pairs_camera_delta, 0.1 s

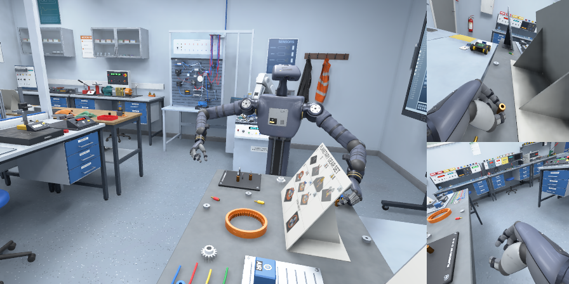R -61 102 1454, 46 80 -39, -77 15 -62, 12, tips 15 28 124, 15 66 126, 6 44 74, -10 41 66, -21 39 59. L 547 263 1100, -76 65 3, -20 -27 94, 3, tips 15 -33 124, 16 -58 125, 7 -44 69, -10 -40 61, -21 -40 54. Base. Camera 562, 3 -96 -28

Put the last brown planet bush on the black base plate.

R: position x=+0 y=+0 z=+0 grip=-1 thumb thumb_x=+0 thumb_y=+0 thumb_z=+0 index index_x=+0 index_y=+0 index_z=+0 middle middle_x=+0 middle_y=-1 middle_z=-1 little little_x=+0 little_y=+0 little_z=+0 | L: position x=+0 y=-7 z=+0 grip=-3 thumb thumb_x=+1 thumb_y=-8 thumb_z=-2 index index_x=+1 index_y=+8 index_z=-2 middle middle_x=+0 middle_y=+0 middle_z=-3 ring ring_x=+0 ring_y=+0 ring_z=-3 little little_x=+0 little_y=+0 little_z=-2 | base forward=+0 left=+0 turn_left=+0.0
